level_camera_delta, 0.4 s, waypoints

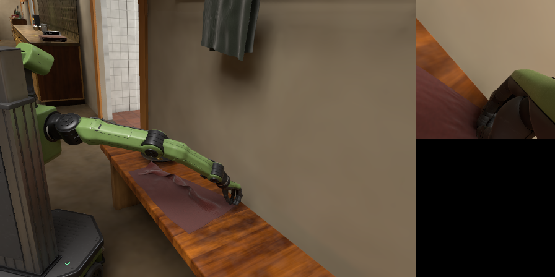R 163 783 1165, 14 99 -8, 70 -4 72, 0, tips 16 43 121, 21 55 123, 4 57 124, -13 56 122. Camera 796, 3 37 93, 100 -7 0

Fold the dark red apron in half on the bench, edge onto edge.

R500499500500500500500t498499503i500496502m500493501r500491500
